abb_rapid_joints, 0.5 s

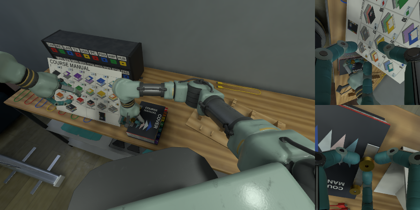R joints 66 8 -82 87 103 -113 65, 469 29 59, -1 0 -100, 66 75 0, 27, tips 0 -22 131, 19 11 132, -19 10 131. L joints 83 58 -80 105 -115 80 36, 546 255 234, 30 -34 -89, 94 25 23, 40, tips 0 28 147, 24 -14 146, -24 -14 146. Torso joints 421. Base. Head -13 52. Camera 100 -15 649, 60 -14 -79, -23 -97 0
T_ROB_R: MoveAbsJ [65.6,7.9,-82.3,86.9,102.7,-112.9,65.2], vmax, fine, tool0;
T_ROB_R: g_MoveTo 27.4;
T_ROB_R: Set_thumb [0.0,-22.4,131.1];
T_ROB_R: Set_index [18.5,10.6,131.9];
T_ROB_R: Set_middle [-18.7,10.5,131.2];
T_ROB_L: MoveAbsJ [83.0,58.4,-79.8,105.2,-114.9,80.4,35.6], vmax, fine, tool0;
T_ROB_L: g_MoveTo 40.0;
T_ROB_L: Set_thumb [0.0,28.1,146.7];
T_ROB_L: Set_index [24.2,-14.0,146.4];
T_ROB_L: Set_middle [-24.2,-14.0,146.4];
Set_torso [420.9];
Set_base [0.0,0.0,0.0];
Set_head [-13.1,52.1];

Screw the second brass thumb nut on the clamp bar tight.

T_ROB_R: MoveAbsJ [61.8,7.2,-76.6,86.9,102.1,-119.5,-6.2], vmax, fine, tool0;
T_ROB_R: g_MoveTo 29.5;
T_ROB_R: Set_thumb [0.0,-23.4,132.1];
T_ROB_R: Set_index [19.5,11.6,131.9];
T_ROB_R: Set_middle [-19.4,11.5,131.9];
T_ROB_L: MoveAbsJ [83.1,58.4,-79.8,105.2,-114.9,80.5,35.6], vmax, fine, tool0;
T_ROB_L: g_MoveTo 40.5;
T_ROB_L: Set_index [24.3,-14.3,147.0];
T_ROB_L: Set_middle [-24.3,-14.3,147.0];
